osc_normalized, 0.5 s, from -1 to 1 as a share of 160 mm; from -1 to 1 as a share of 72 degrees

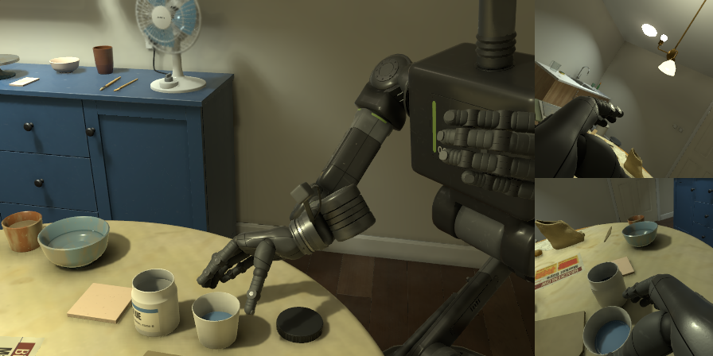R 599 -24 73, 73 18 -66, 25 -97 1, 90, tips 15 -4 125, 21 100 126, 4 102 126, -12 103 122, -28 101 104. L 500 304 412, 35 -93 -11, -88 -28 -38, 96, tips 15 12 123, 21 -106 124, 4 -106 125, -13 -107 122, -28 -104 102. Camera 932 614 586, -49 -77 -41, -84 54 0

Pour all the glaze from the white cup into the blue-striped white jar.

[0.152, 0.033, -0.135, 0.006, 0.002, 0.002, -0.95, 0.000, 0.000, 0.000, 0.000, 0.000, 0.000, 0.000, 0.000, 0.000, 0.000, 0.000, 0.000, 0.000, 0.000, 0.000, 0.000, -0.001, 0.000, 0.000, 0.000, 0.000, -1.00, 0.000, 0.000, 0.000, 0.000, 0.000, 0.000, 0.000, 0.000, 0.000, 0.000, 0.000, 0.000, 0.000, 0.000, 0.000]
